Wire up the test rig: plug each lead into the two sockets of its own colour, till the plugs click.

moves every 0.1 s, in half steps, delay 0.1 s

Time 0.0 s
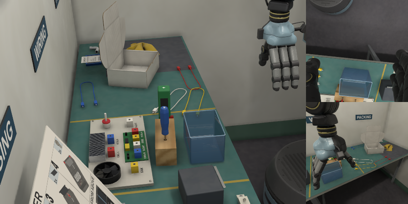C530 R591656566500600500517500401152t500408676i530590678m500590678r470590678e646525648

hold
Ri500503499r500503499
Ri500513494r500513494
Ri500520490r500520490
Ri500528483r500528483
Ri500521485r500521485
Ri500511491r500511491
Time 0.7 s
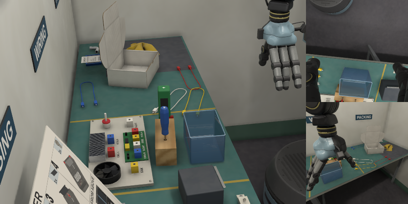C530 R591656566500600500517500401152t500407676i530616665m500590678r470616665e646525648

Ri500505496r500505496
hold
Ri500507494r500507494
R500502506500504500500t500504500m500497500
R499506516500512500500t500507500m500493500
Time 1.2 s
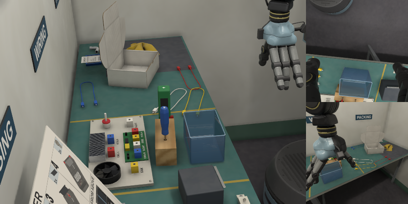C530 R591656567500600500516500401152t500408676i530623658m500589678r470623658e646525648

R498514536500526500500t500510500m500490500
R497520556500540500500t500510499m500490499
R494524570500550500500t500510499m500490499
R494528576500554500500t500508500m500490500
R494530578500556500500t500506500m500490500
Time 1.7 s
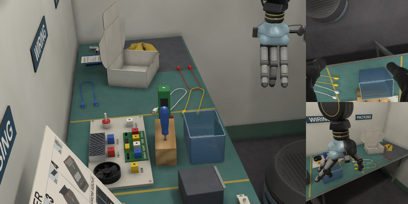C530 R590662581500600500478500402126t500423676i530625657m500573678r470625657e650522651

R494530580500556500500t500506500m500489500
R494530580500556500500t500507500m500489500
R494530580500556500500t500508500m500489500
R496530578502554500500t500508499m500489500
R496530578502554500500t500508499m500488500
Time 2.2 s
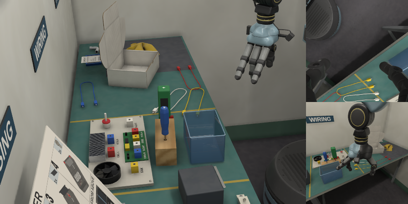C530 R589669601500600499435499424103t500432676i530625657m500558678r470625657e653521655

R494530578500556500500t500508500m500488500
R494530580500556500500t500509500m500488500
R496530580502556500500t500510500m500489500
R496530578502556500500t500510500m500489500
R496530578500556500500t500509500m500488500
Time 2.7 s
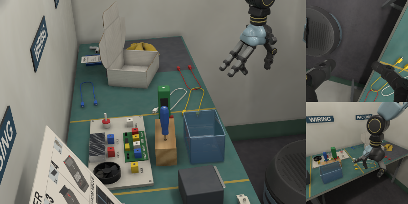C530 R588678622500600500406500467074t500444676i530625657m500541678r470625657e653520658

R494530578500556500500t500509500m500488500
R494528578502554500500t500511500m500488500
R496528576502554500500t500512500m500490500
R497526568502548502500t500512500m500495500
R497524558502540502500t500512500m500496500
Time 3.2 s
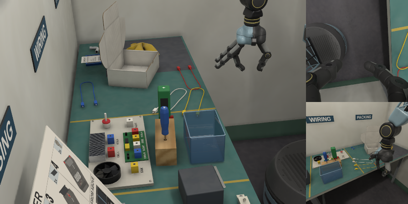C530 R587686643500600500402500519042t500458676i530625657m500524678r470625657e650521661

R498516542500530500500t500512500m500498500
R499510526500520500500t500512500
R499504514t500504499i500499500m500493498r500499500
R500502504502502500500t500515494i500497503m500474489r500497503
Rt500502500i500501499m500501500r500501499
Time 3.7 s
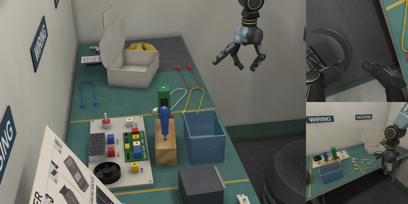C530 R587689651500600500408500538022t500472675i530623658m500518677r470623658e647522662

Rt500502500i500501499m500503501r500501499
Rt500498503i500501499m500515506r500501499
Ri500501499r500501499 B503500501
Rt500500501 B512500503
Rm500502500 B524500506
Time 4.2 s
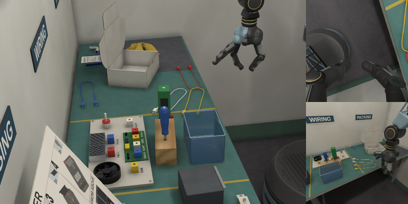C530 R586689651499600500407499538022t500476676i530624657m500521678r470624657e647522662

B536500510
B545501513
B553501515
B560501515
B564501516
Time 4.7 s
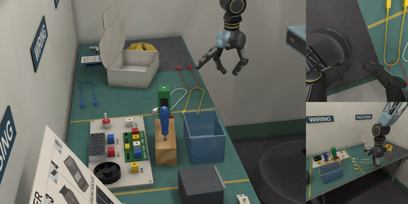C530 R565689641499600500406499534023t500476676i530625657m500522678r470625657e628522656

B566501517
B565501517
B562501516
B557501515
B550501513
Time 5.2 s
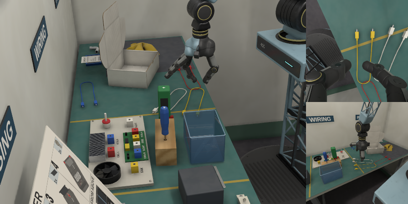C530 R533689626500600500404500528023t500476676i530625657m500522678r470625657e596522644

B540500510
B529500507
B518500505
hold
hold
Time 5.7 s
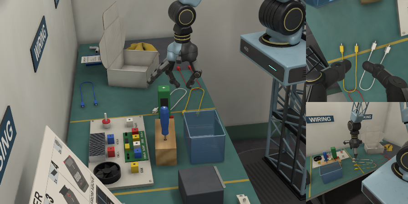C530 R518689617500600500403500525023t500476676i530625657m500522678r470625657e577522636

hold
hold
hold
hold
R500510502
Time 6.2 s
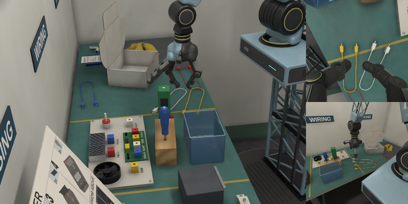C530 R519689617500600500403500525023t500476676i530625657m500522678r470625657e577522636

R500526502500498500500
R500548504500496500500
R502562506500496500500
R502564506
R502556504500498500500
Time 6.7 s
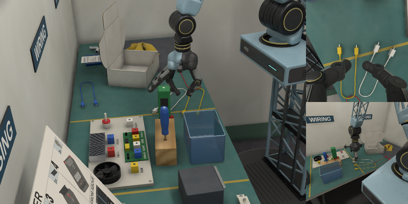C530 R519700618500600500403500523023t500476676i530625657m500522678r470625657e569526634

R500538504
R500522504498498502500
R500510502
hold
hold
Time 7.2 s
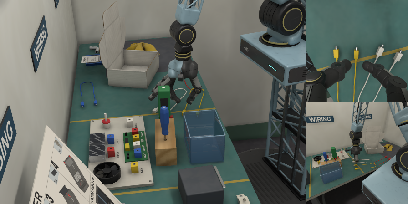C530 R519708619499600500402500521023t500476676i530625657m500522678r470625657e560531632

hold
R500508500
R500520500
R500530500500502500500
R500534500
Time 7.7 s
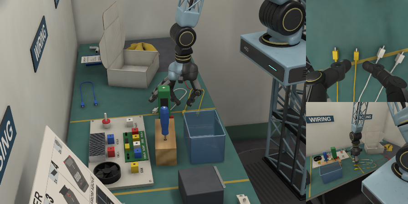C530 R519711619499600500402500521023t500476676i530625657m500522678r470625657e558532631

R500536500500502500500
R500534500
R500524500
R500514500
R500506500
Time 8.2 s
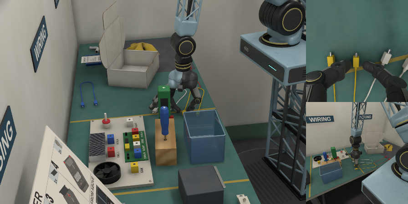C530 R519719619500600500403500523023t500476676i530625657m500522678r470625657e549538628

hold
R500502500
hold
hold
R500504500
R500506500
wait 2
R500502502
R500500504
R500502504
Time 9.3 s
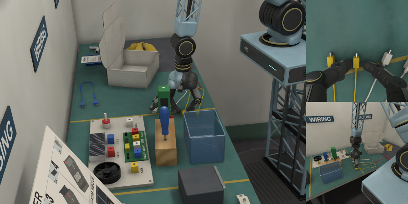C530 R519719619500600499403500523022t500476676i530625657m500522678r470625657e549539629

R500506502t500500501
hold
Rt500503500m500497500
Rt500505500m500495500
hold
Rm500495500
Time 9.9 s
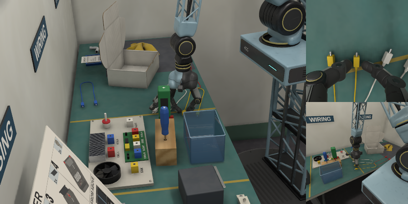C530 R520719619500600499403500523017t500478676i530625657m500518678r470625657e548539629

Rt500505500m500495500
Rt500505500m500495500
Rt500506500m500495500
Rm500498500
R496508500502500502500t500504498i500499501m500497498r500499501
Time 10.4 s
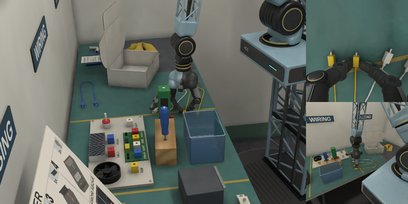C530 R520719619501600499403501523011t500479677i530625657m500513679r470625657e548539629

Rt500507497i500495504m500491496r500495504
Rt500510496i500493506m500486494r500493506
Rt500511496i500492506r500492506
Ri500492506r500492506
Ri500492506r500492506
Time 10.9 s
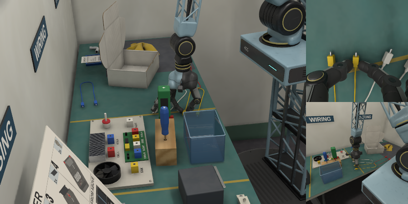C530 R520719619501600500403501523008t500480676i530617663m500511677r470617663e548539628

Ri500492505r500492505
Ri500492505r500492505
Ri500492505r500492505
R496508502i500492505r500492505
Ri500492505r500492505
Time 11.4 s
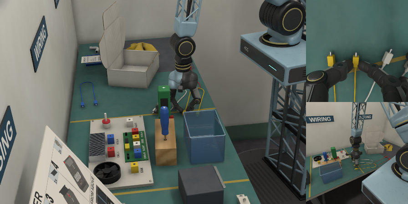C530 R520719619501600500403501523008t500480676i530604672m500511677r470604672e548539628

Ri500492504r500492504
R498508500
hold
Ri500498501r500498501
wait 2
R492496500500506502500
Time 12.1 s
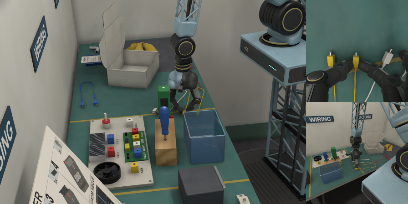C530 R520719619501600500403501523008t500481675i530595676m500512677r470595676e548539628

R484484497498514504500
R467468488496526504500
R447456481494538504500
R427456474492544504500
R417462472492546506500
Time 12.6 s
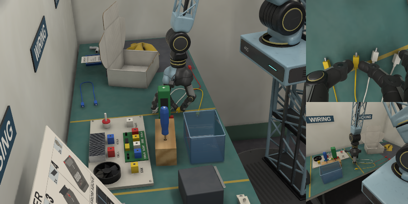C530 R512713617498600497409500540008t500481675i530595676m500512678r470595676e552536630

R415468472492546506500
R415470470492546506500
R415472470492546508500
R413476470494546510500
R414478468495548510500
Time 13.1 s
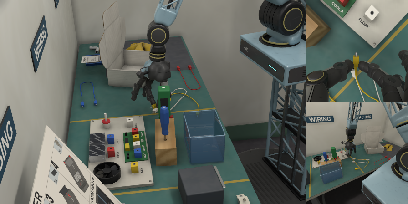C530 R487704609490599492438500578008t500481675i530595676m500512678r470595676e553537625

R414480468495548510500
R414486468495546510500
R415494470495544510500
R429506472498538508500
R447514479500530508500
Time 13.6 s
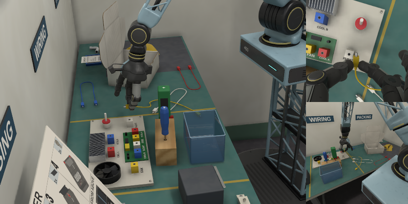C530 R466700601480598494473500596008t500481675i530595676m500512678r470595676e551542613

R469518488500520506500
R486518495500512506500
R496512500500506504500
hold
hold
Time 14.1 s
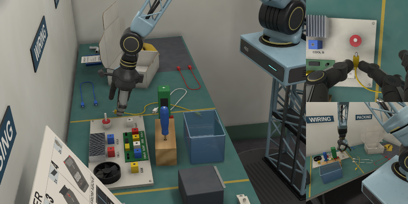C530 R457704598476597497490500599008t500481675i530595676m500512678r470595676e549548605

hold
R525510489500500500500
R543520482
R535518486
R512512497
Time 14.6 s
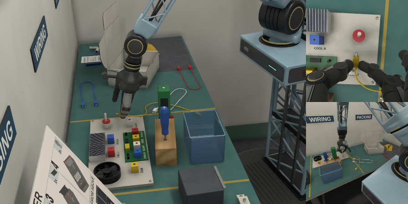C530 R462706596475597497490500599008t500481675i530595676m500512678r470595676e550548603

R500512502
R500514500
R498512498
R496512500
R494512500498500506500
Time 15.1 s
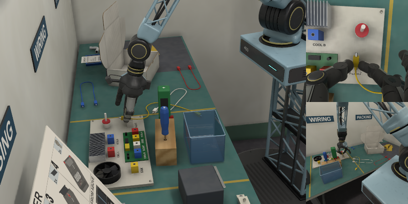C530 R463709596475597497490500599008t500481676i530595676m500512677r470595676e549549603

R492516500497500512500
R492520500499500516500
R494518498499500520500
R500516500497500520500
R502516502497500516500t500509497m500486494
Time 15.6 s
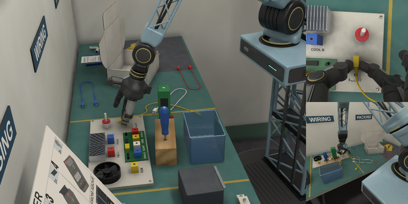C530 R461713595463593496490500600008t500481675i530595676m500512678r470595676e546550607

R502510502
R504504500500500504500
hold
R502502500
R500500500t500512495i500502499m500480491r500502499
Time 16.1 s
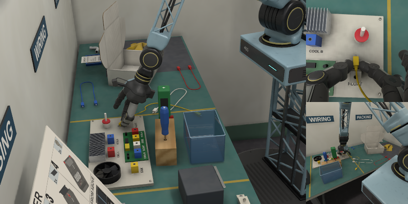C530 R461714595457590496490500600008t500481675i530595676m500512678r470595676e544550609

R496490500t500524489i500505497m500464479r500505497
R492478500500500498500t500536479m500449461
R492474498500496494500t500537478i500501499m500448460r500501499
R494474496503490488500i500498501r500498501
R499466490507480476500t500536479i500497502m500448459r500497502e516492491
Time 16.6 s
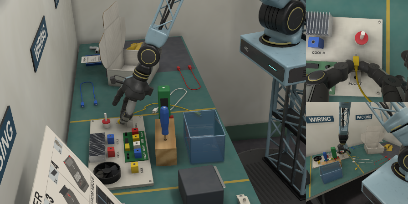C530 R460710595461592495488500599005t500483675i530599674m500512677r470599674e547548608

R505456480510474466500i500497502r500497502
R514460469514470459500
R520472455518466457500
R525486443522466457500
R527496439524466459500
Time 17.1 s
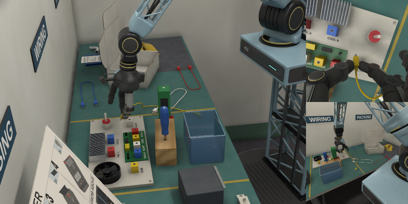C530 R463702589489599499465498594005t500483675i530595676m500512677r470595676e549549603

R527504441526466461500
R527508441528468463500
R525508449526474469500
R520508457521478475500
R514508471515484483500
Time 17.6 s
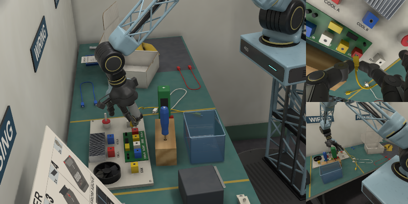C530 R471702574520595523439494579005t500483675i530595676m500512677r470595676e544565588

R509508482510490491500
R504504492
R502500498
hold
hold
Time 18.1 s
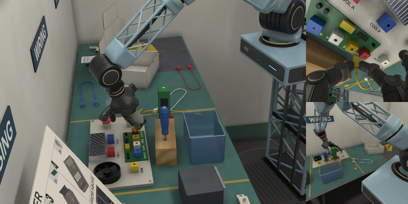C530 R473703570525591533432493573005t500483675i530595676m500512677r470595676e542572582

R497502490506500492500
R493502482513502485500
R491506478513502487500
R495506484508500492500
R498506492504500496500
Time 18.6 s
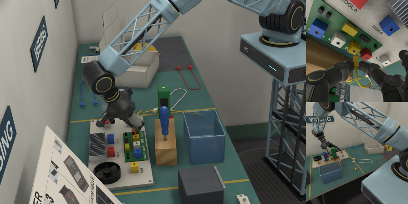C530 R472703567532587538432493573005t500483675i530595676m500512677r470595676e539580579

R498508496
R500508500
R500506500
R502508500
R502508502
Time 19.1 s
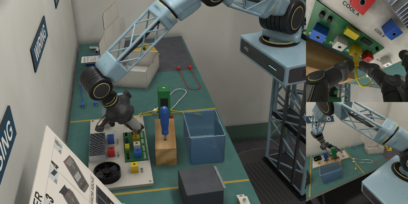C530 R472705566534585540432493573005t500483675i530595676m500512677r470595676e537584578

R504506504
R504506504
R504506502
R500508502
R500510500
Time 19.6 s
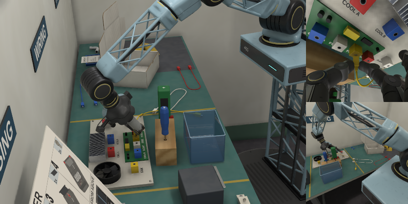C530 R472706566533586540432493573005t500483674i530595676m500512677r470595676e537584578

R500514500
R500516500
R500516500t500535480i500499500m500447458r500499500
hold
hold
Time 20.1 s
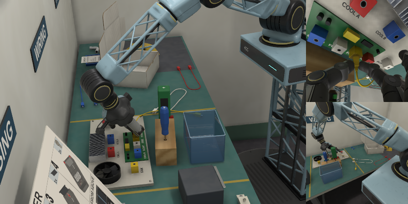C530 R472708566534585540432493573005t500483674i530595676m500512677r470595676e537585578

hold
R502516502
R502522502
R500522502t500536479m500448461
hold
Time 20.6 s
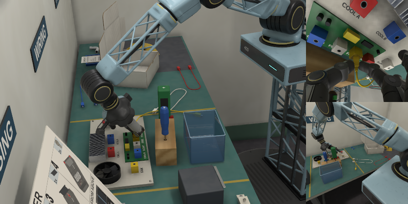C530 R472708566534585540432493573005t500483674i530594676m500512677r470594676e537585578

hold
R500508500
R500498500
R500496500
hold
hold
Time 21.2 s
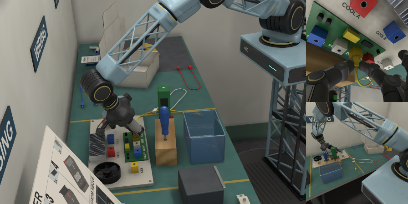C530 R472708566534585540432493573005t500483674i530594676m500512677r470594676e537585578

R500502500t500519491m500470484
R500508500t500501500m500499500
Rt500499500m500500501
R500506500m500499500
Rt500499500m500499499
R500498502m500499499
Rt500496500m500503499
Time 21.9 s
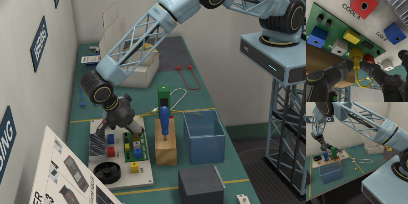C530 R472708566534585540432493573010t500481675i530594676m500515678r470594676e537585578

R500496500t500496500m500503499
R500492498t500496499
R498486496t500498500i500513494m500504500r500513494
R494478494t500499501i500517491m500504501r500517491
R492470492t500500501i500517490r500517490
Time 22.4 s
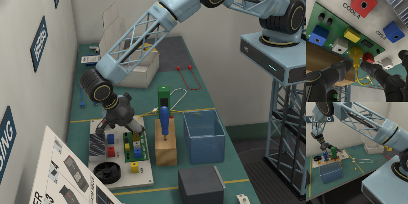C530 R472706565534585540432493573019t500477675i530601674m500519677r470601674e537584578

R494466496i500516489r500516489
R498462504i500514489r500514489
R499444518i500510492m500501500r500510492
R500426534498496500500i500506495r500506495
R503426558494480502500
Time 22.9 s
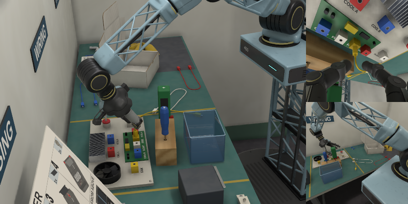C530 R471696566533585540432493573021t500477675i530622659m500521678r470622659e539579580

R506438580492464506500
R509458595490454507500
R513472601488448505500
R529478596488448505500e563408555
R548480585488452505500e571410558
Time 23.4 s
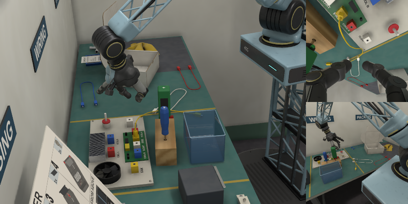C530 R472682587516590540412495547022t500477675i530625657m500521678r470625657e550555593

R567480567488454503500e573414566
R575482556488454501500
R584484544486454499500
R594484535486454497500
R599484529486452497500
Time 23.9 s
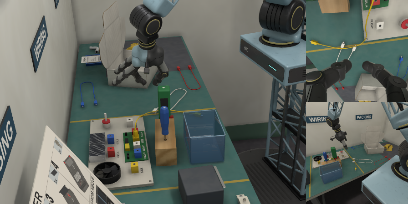C530 R492677605496595530400496500022t500477675i530625657m500521678r470625657e574529615

R603488523486450495500
R605498519486450493500
R603516517488450491500
R593536517489450489500
R581560514489450487500
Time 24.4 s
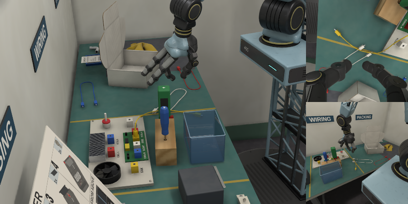C530 R517677610490598516409497459022t500477675i530625657m500521678r470625657e589519631

R561576513489450487500
R540586508491454488500
R524586505491458488500
R514580505493462490500
R506564502494470492500
